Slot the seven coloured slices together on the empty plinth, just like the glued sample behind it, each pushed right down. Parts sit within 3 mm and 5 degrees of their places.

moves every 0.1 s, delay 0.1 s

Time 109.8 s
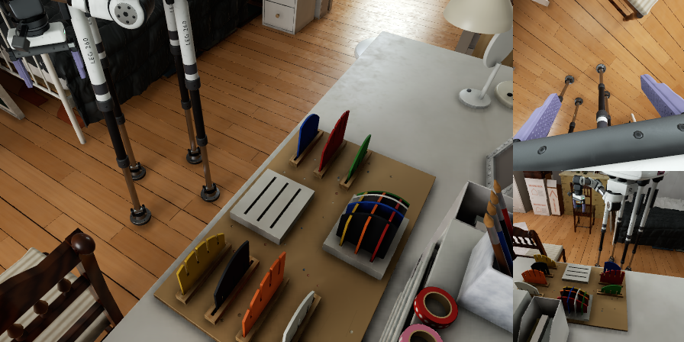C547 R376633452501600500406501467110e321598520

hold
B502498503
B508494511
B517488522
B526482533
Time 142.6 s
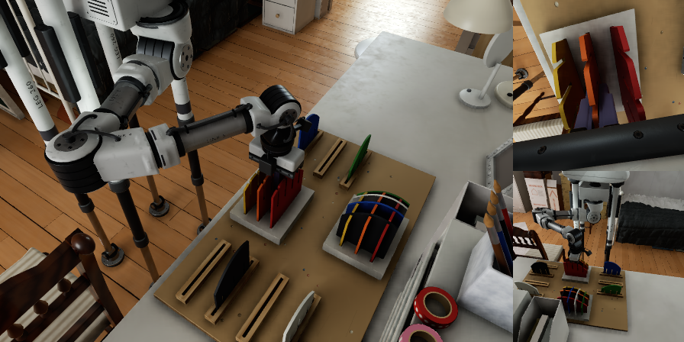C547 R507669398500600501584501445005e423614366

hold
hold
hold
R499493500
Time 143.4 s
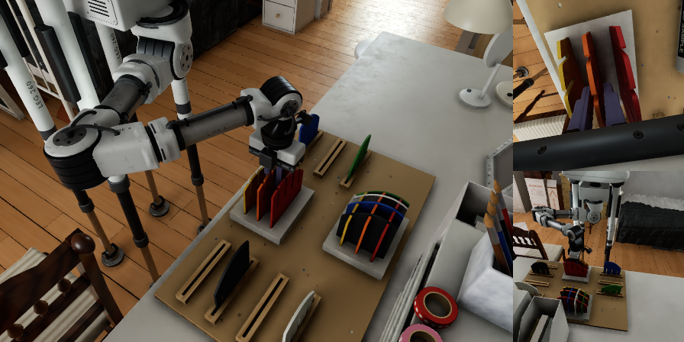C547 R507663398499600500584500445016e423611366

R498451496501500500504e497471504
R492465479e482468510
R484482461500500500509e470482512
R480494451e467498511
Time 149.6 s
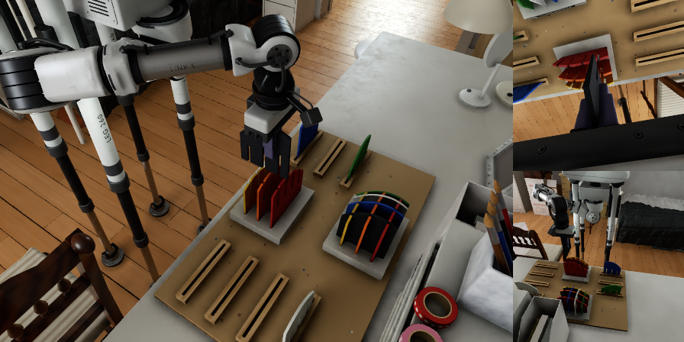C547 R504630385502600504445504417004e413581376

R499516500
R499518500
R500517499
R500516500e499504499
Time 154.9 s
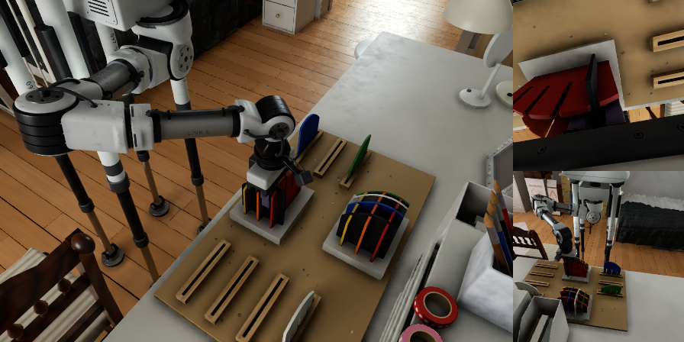C547 R504665386500600501445501416015e415596370

R501453502e499478507
R505455504501498500503e504480505
R519471514501493500500e522485498
R534488525500486500506
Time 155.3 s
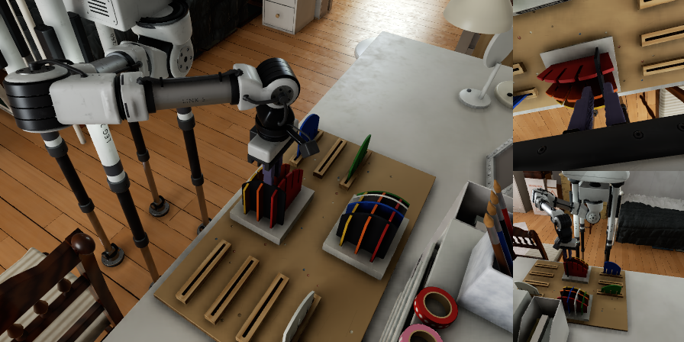C547 R505647387501600501447501415017e415587373

R542499531500478500500
R543501532500472500500
R542500531500470500500e555503493
R542500531500469500505e555502497
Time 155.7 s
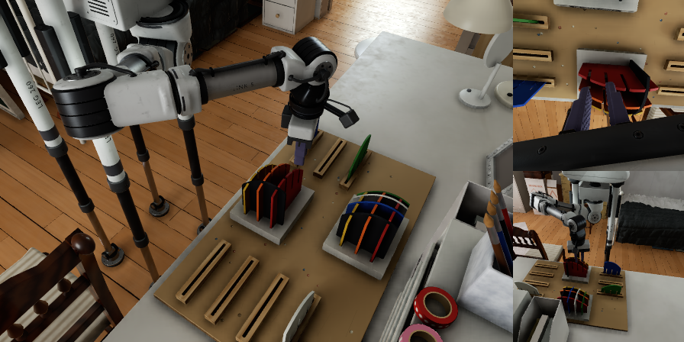C547 R522646400500600501478501403021e435587369

R542500531500469500500e555504500
R543500532500469499503e555506503
R542500531500469499500e554507507
R542500531500469499500e553506511
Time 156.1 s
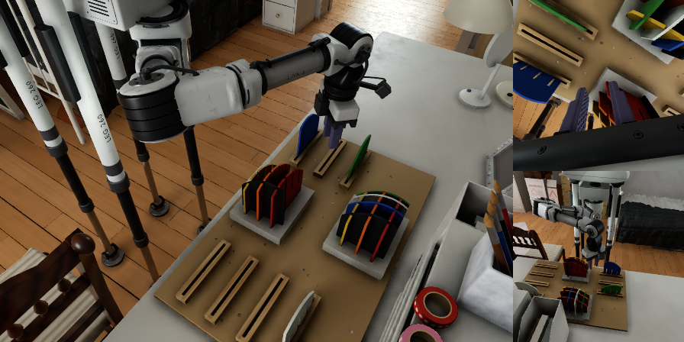C547 R540646413499600501523501403029e458588369

R542500531500469500500e552507514
R542500531500469499500e551508517
R541504531500470499500e548509519
R538510528500472499500e542510519
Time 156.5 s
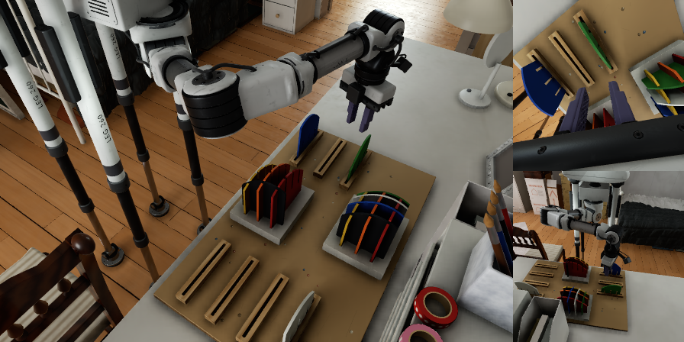C547 R557646427499600501563501423029e480591375

R525525518500478499500e527517511
R511536507500485499500e512521502
R502533500500492500500e502517497
R500521499
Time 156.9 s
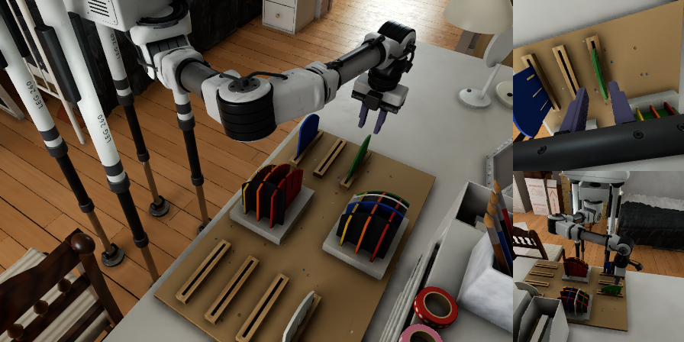C547 R566657433499600501583501444029e493598380

R499510500
hold
hold
hold
R501506500
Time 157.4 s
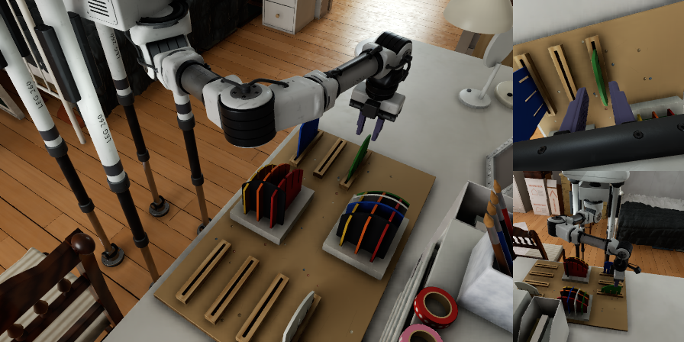C547 R566661433499600501583501445029e493600380

R501514500500500500492
R500526500
R500533500500500500485
R500529499e501512499
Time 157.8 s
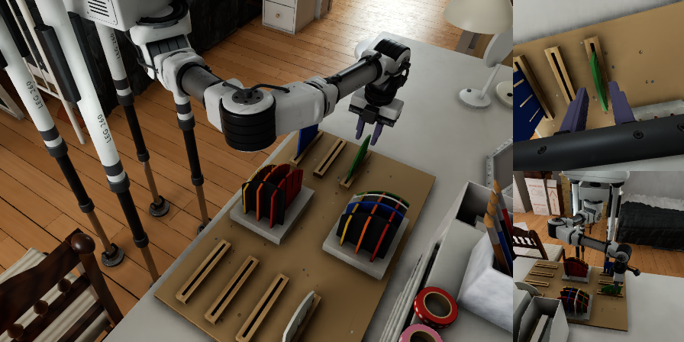C547 R566667433499600501583501445029e494604379

R500520500
R500509500
hold
hold
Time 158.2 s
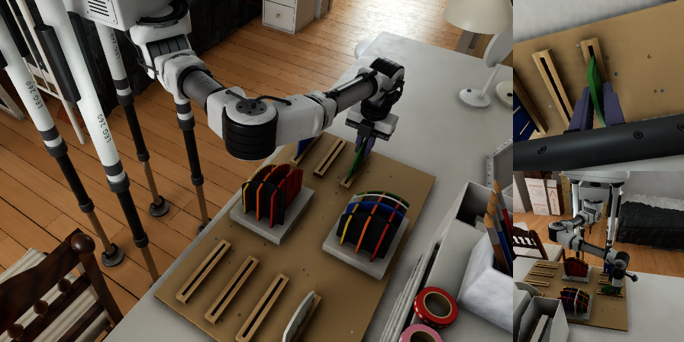C547 R566676433499600501583501445014e494608379

R500500500500500499486
hold
hold
hold
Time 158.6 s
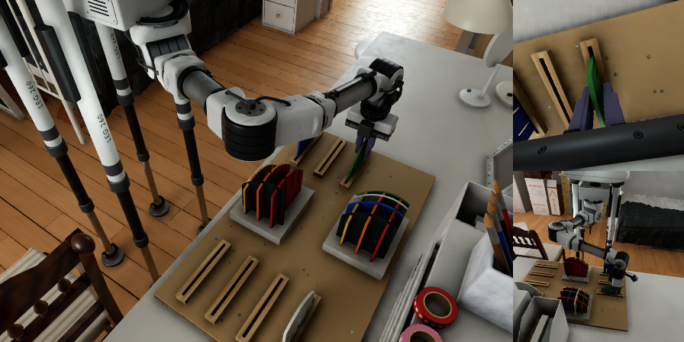C547 R566676433500600501583500445014e494608379

hold
hold
hold
hold
R500495500
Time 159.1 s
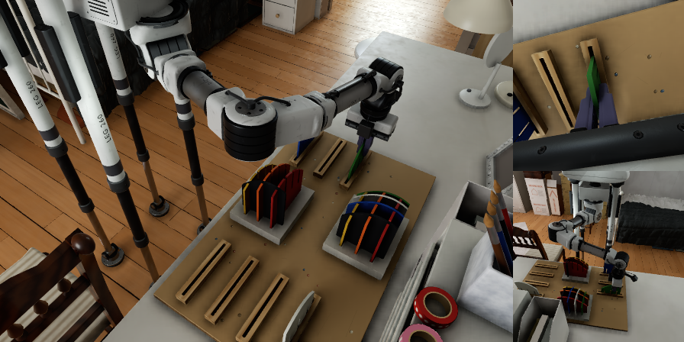C547 R566676433500600501583500445004e494608379

R500489500
R500482500
R500477500500501500500
R498465499500506500500e497481501
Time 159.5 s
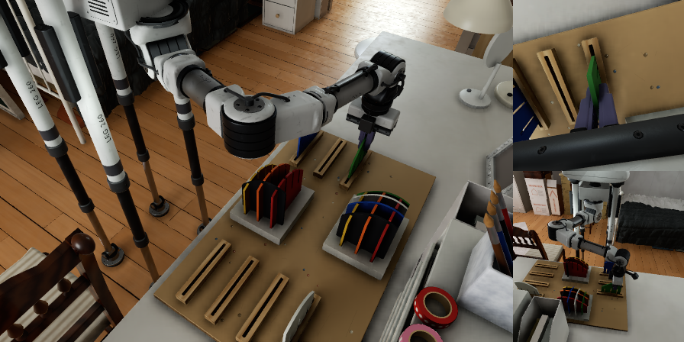C547 R566670433500600501583500445004e493606379

R496455498500513501500e494473501
R492449496500523500500e491470501
R487450494501531500500e484470498
R480453490501535500500e477470496
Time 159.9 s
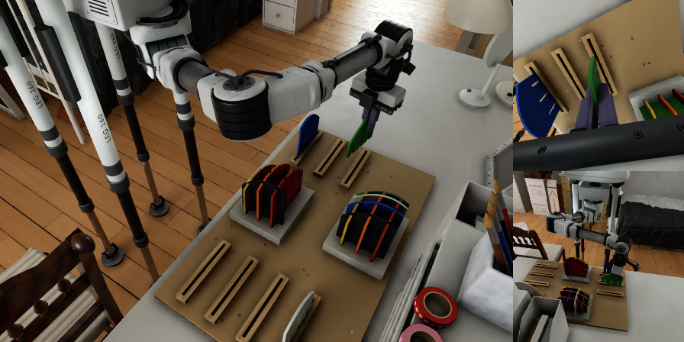C547 R564652432500600501567500426004e491596379

R473458486500536500500e469470494
R465468481500537501500e461475491
R459477478501537501500e454483488
R456487475501537500500e452500484
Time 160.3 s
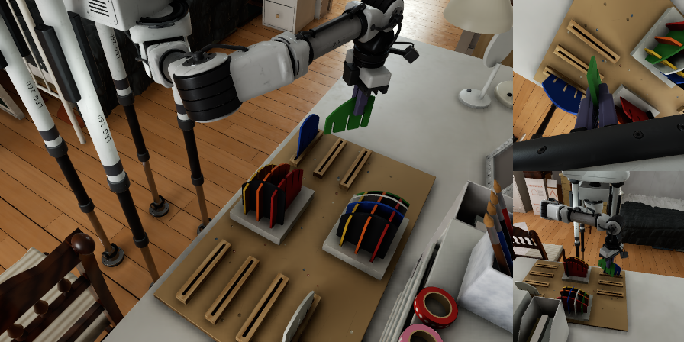C547 R551636425500600501520501402004e478584376

R454495474500536500500e449504485
R453499474500536501500
R453500474500535501500
R455502475500529501500
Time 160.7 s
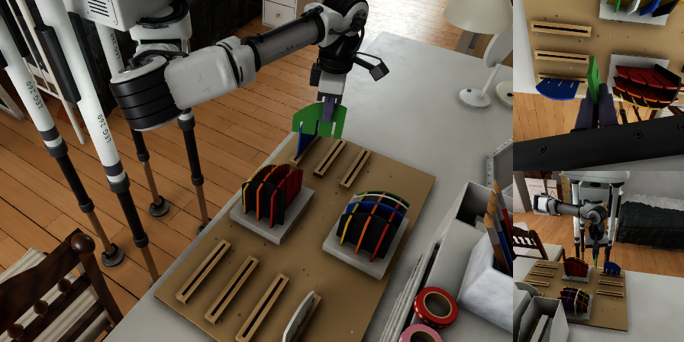C547 R532633414501600501468501405004e456583370

R459503477500520501500e449499501
R472506484500511501500
R485508492500504500500
R495507497
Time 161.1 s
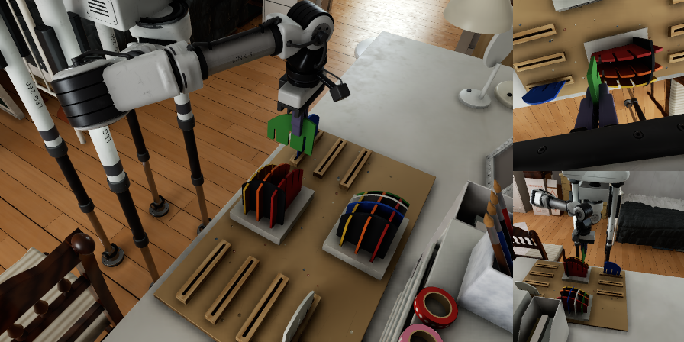C547 R518634406501600500445501417004e436583370

R498503499500500500500
hold
hold
R501503500
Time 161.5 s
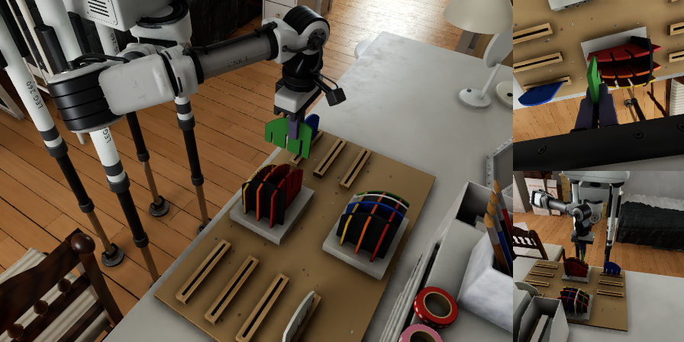C547 R517636405501600500445501417004e434584370

R501507500
R500513500
R500517499
R500519499
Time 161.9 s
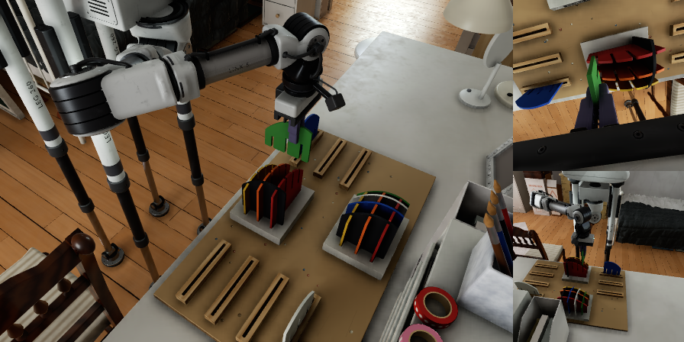C547 R517640405501600500445501417004e434586369

R500518500
R500516500501500500500e499506498
R500515500e500504499
R500514500
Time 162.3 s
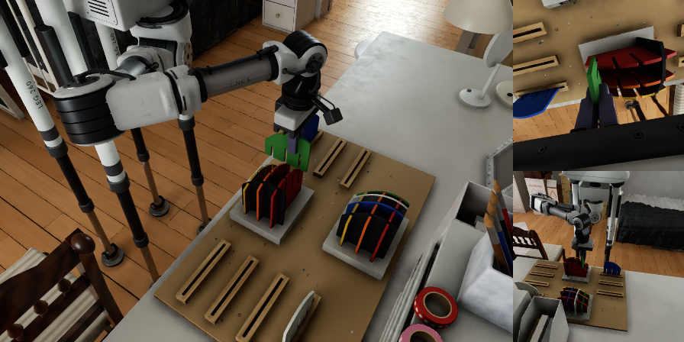C547 R517647405501600501445501417004e434589368

R500514501
R500515500
R500516500
R500514500
